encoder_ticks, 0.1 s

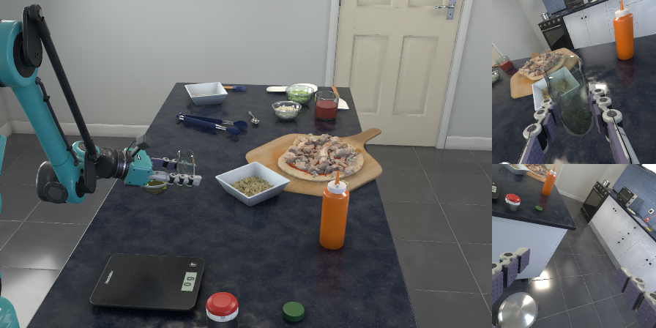R joints 20 -1 151 68 77 77, 400 -65 261, 52 77 -37, 85 -44 29, 116. L joints 89 44 156 68 62 92, 250 770 156, 83 45 -34, 42 -89 -15, 39. Torso joints 252. Camera 473 -328 763, -7 88 -46, 100 8 0
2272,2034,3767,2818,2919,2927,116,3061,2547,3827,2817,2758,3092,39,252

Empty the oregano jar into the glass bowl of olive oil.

2272,2034,3767,2817,2918,2927,116,3110,2575,3788,2809,2740,3023,0,252
